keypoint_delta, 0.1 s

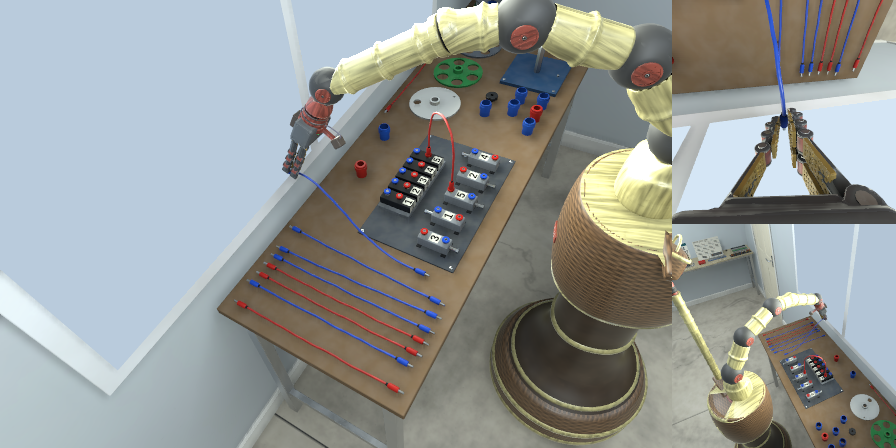R -217 914 935, -44 90 4, -48 -19 -86, 12. Base. Camera 2012, -9 78 62, 99 11 0

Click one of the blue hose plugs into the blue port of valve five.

R491433504507504481520509500 B500500500
